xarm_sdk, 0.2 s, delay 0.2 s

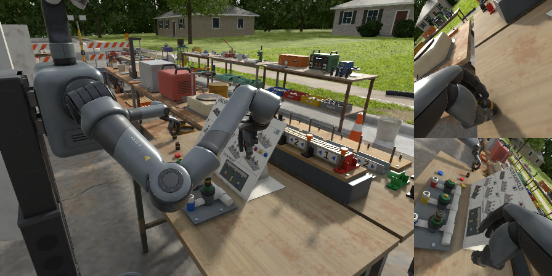R 524 -299 277, 0 0 -100, 42 91 0, 37, tips 16 20 123, 26 74 124, 6 74 125, -13 40 66. L 632 524 42, 0 0 -100, -97 -23 0, 20, tips 17 -29 123, 25 -64 124, 6 -65 124, -13 -40 63. Base. Camera -14 -903 665, 49 78 -39, 85 -53 0
right.set_servo_cartesian([524.3, -299.1, 276.5, -180.0, -0.3, 154.9])
right.set_gripper_position(331)
right.move_thumb(16.4, 19.9, 123.4)
right.move_index(26.0, 73.6, 124.3)
right.move_middle(5.6, 74.0, 124.8)
right.move_ring(-13.1, 40.3, 66.4)
left.set_servo_cartesian([631.7, 524.2, 42.3, -179.7, -0.1, -76.8])
left.set_gripper_position(173)
left.move_thumb(17.0, -28.6, 123.1)
left.move_index(25.1, -64.3, 124.4)
left.move_middle(5.6, -65.0, 124.3)
left.move_ring(-13.2, -40.5, 63.2)
base.move(0.0, 0.0, 0.0)

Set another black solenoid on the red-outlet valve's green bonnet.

right.set_servo_cartesian([524.2, -299.1, 276.6, -180.0, -0.3, 154.9])
right.set_gripper_position(333)
right.move_thumb(15.6, 19.8, 123.3)
right.move_index(26.0, 74.0, 125.1)
right.move_middle(5.6, 73.9, 124.8)
right.move_ring(-13.2, 40.6, 66.4)
left.set_servo_cartesian([605.0, 482.3, 79.6, -179.6, 0.1, -75.3])
left.set_gripper_position(39)
left.move_thumb(19.0, -51.6, 115.1)
left.move_index(24.1, -52.1, 120.5)
left.move_middle(5.6, -52.8, 119.3)
left.move_ring(-13.2, -40.5, 59.1)
